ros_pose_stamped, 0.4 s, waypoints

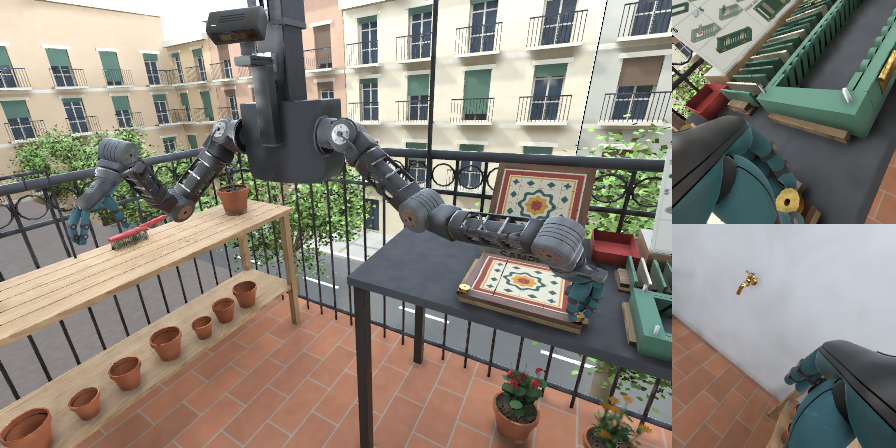R 557 -244 214, 0 0 -100, 100 0 0, 96, tips 15 -12 123, 21 106 124, 4 106 125, -13 107 122. L 217 881 47, 0 0 -100, 80 -60 0, 21, tips 15 -29 124, 24 -64 125, 6 -65 124, -10 -40 65. Base. Camera 1009 720 533, -82 -45 -36, -46 88 -6
right_pose: {position: {x: 0.5571, y: -0.2437, z: 0.2135}, orientation: {x: 0.707, y: 0.707, z: 0.000, w: 0.000}}
right_gripper: {position: 0.0960}
right_thumb: {thumb_x: 0.0150, thumb_y: -0.0120, thumb_z: 0.1231}
right_index: {index_x: 0.0211, index_y: 0.1056, index_z: 0.1242}
right_middle: {middle_x: 0.0040, middle_y: 0.1063, middle_z: 0.1253}
right_ring: {ring_x: -0.0125, ring_y: 0.1067, ring_z: 0.1216}
left_pose: {position: {x: 0.2168, y: 0.8813, z: 0.0472}, orientation: {x: 0.894, y: 0.448, z: -0.002, w: 0.001}}
left_gripper: {position: 0.0210}
left_thumb: {thumb_x: 0.0154, thumb_y: -0.0285, thumb_z: 0.1244}
left_index: {index_x: 0.0235, index_y: -0.0642, index_z: 0.1248}
left_middle: {middle_x: 0.0065, middle_y: -0.0649, middle_z: 0.1240}
left_ring: {ring_x: -0.0100, ring_y: -0.0401, ring_z: 0.0647}
base: {forward: 0.0000, left: 0.0000, turn_left: 0.000}

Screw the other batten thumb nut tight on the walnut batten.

right_pose: {position: {x: 0.5568, y: -0.2431, z: 0.2134}, orientation: {x: 0.707, y: 0.707, z: 0.000, w: 0.000}}
left_pose: {position: {x: 0.2185, y: 0.8807, z: 0.0472}, orientation: {x: 0.981, y: 0.194, z: -0.003, w: 0.001}}
left_gripper: {position: 0.0042}
left_thumb: {thumb_x: 0.0157, thumb_y: -0.0420, thumb_z: 0.1208}
left_index: {index_x: 0.0225, index_y: -0.0573, index_z: 0.1237}
left_middle: {middle_x: 0.0061, middle_y: -0.0597, middle_z: 0.1226}
left_ring: {ring_x: -0.0100, ring_y: -0.0401, ring_z: 0.0596}
